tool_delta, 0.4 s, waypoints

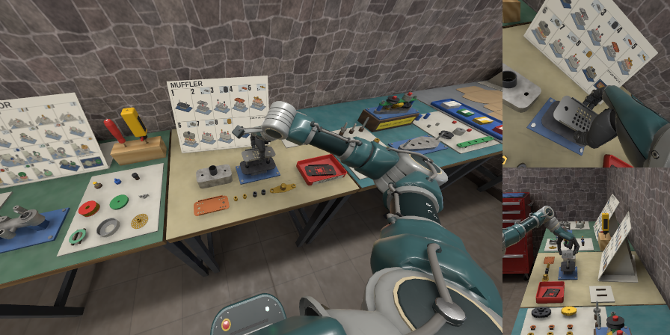R 26 431 455, 0 100 0, -27 0 96, 51, tips 15 14 125, 24 79 125, 7 79 125, -10 42 56, -22 41 51. Base. Head -16 49. Camera 547, 0 75 66, 100 0 0

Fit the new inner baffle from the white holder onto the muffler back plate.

R501501508500498501485t502522496i499489499m500489498r499500501l501499501 B500500500 E500500
